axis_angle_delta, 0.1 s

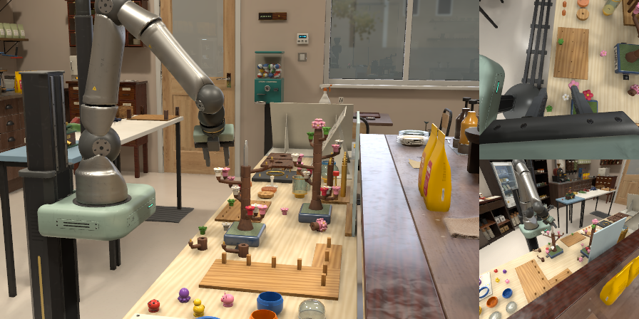R 357 104 208, -4 52 -86, 99 15 5, 44. Camera 740 -1422 526, -20 96 -19, 98 20 0

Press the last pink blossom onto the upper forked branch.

position: 0.7 4.4 -2.4; rotation: -0.70 -0.21 0.68 8.8
